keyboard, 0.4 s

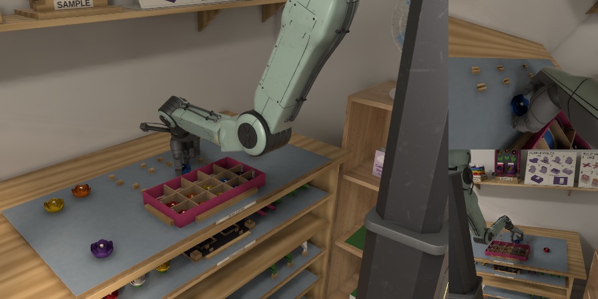R -137 617 1245, 0 100 0, 19 0 98, 41, tips 20 15 148, 19 97 150, 8 53 90, -13 48 80. Base. Camera 1506, 0 41 91, 100 0 0

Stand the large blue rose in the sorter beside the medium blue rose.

> x8 thumb 0 5 0 index -1 -5 0
